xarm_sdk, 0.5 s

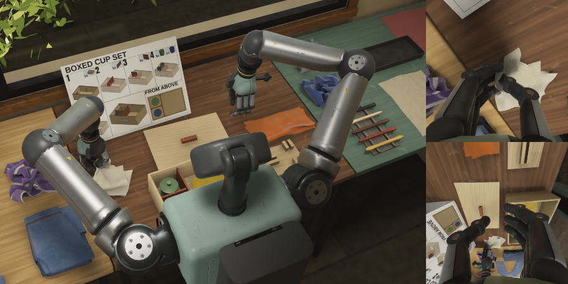R 501 -251 245, 0 14 -99, -100 -1 0, 24, tips 0 -22 145, 23 20 146, 0 20 146, -23 20 147. L 605 217 38, 2 1 -100, -49 -87 -2, 0, tips 0 10 145, 23 2 145, 0 -7 148, -23 2 145. Base. Camera -525 382 1554, 55 -30 -78, -42 -91 5
right.set_servo_cartesian([500.9, -250.9, 244.8, -180.0, 7.8, -89.7])
right.set_gripper_position(162)
right.move_thumb(0.0, -21.7, 144.8)
right.move_index(23.0, 20.0, 146.3)
right.move_middle(0.0, 20.1, 146.2)
right.move_ring(-23.0, 20.3, 146.6)
left.set_servo_cartesian([604.8, 216.6, 38.4, -178.9, -0.8, -29.2])
left.set_gripper_position(0)
left.move_thumb(0.0, 9.9, 145.2)
left.move_index(23.0, 2.1, 144.9)
left.move_middle(0.0, -7.4, 147.9)
left.move_ring(-23.0, 2.2, 145.0)
base.move(0.0, 0.0, 0.0)

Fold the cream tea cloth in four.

right.set_servo_cartesian([500.7, -251.0, 244.8, -179.9, 7.8, -89.7])
right.set_gripper_position(165)
right.move_thumb(0.0, -22.4, 144.5)
right.move_index(23.0, 20.1, 146.2)
right.move_middle(0.0, 20.8, 146.1)
right.move_ring(-23.0, 20.4, 146.6)
left.set_servo_cartesian([603.8, 215.4, 61.8, -179.2, -0.4, -29.2])
left.move_thumb(0.0, 1.7, 141.9)
left.move_index(23.0, 2.4, 144.8)
left.move_middle(0.0, 1.0, 144.8)
left.move_ring(-23.0, 3.1, 144.6)
base.move(0.0, -0.3, 0.0)
